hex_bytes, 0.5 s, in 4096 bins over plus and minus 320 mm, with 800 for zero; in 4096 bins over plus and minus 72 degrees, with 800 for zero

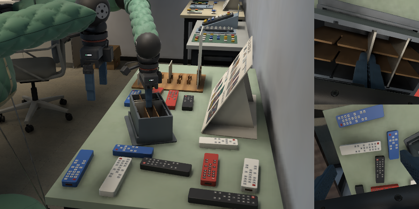R -161 356 950, 0 100 0, 12 0 99, 110. L -31 517 1221, 0 100 0, -20 0 98, 2. Base. Camera 617, 0 39 92, 100 0 0

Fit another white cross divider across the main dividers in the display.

8008008008008008000007FF801856800800800E21800800800
